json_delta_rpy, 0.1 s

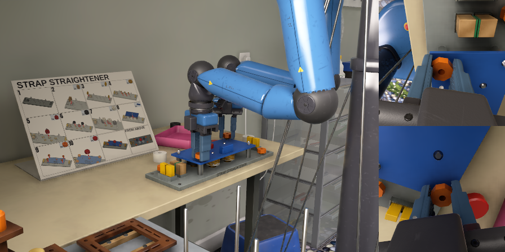R 315 -69 59, 0 0 -100, 96 29 0, 27. L 295 170 58, 0 0 -100, 89 -46 0, 27. Base. Camera -185 1143 404, 46 -86 -24, -88 -47 0

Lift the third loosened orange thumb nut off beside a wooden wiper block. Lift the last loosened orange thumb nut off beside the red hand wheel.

{"right": {"position": {"x": 0.1, "y": -0.4, "z": 0.5}, "rotation": {"roll": 0.0, "pitch": 0.0, "yaw": 11.7}, "grip": 0.00}, "left": {"position": {"x": 0.0, "y": 0.0, "z": 0.5}, "rotation": {"roll": 0.0, "pitch": 0.0, "yaw": 11.8}, "grip": 0.00}}
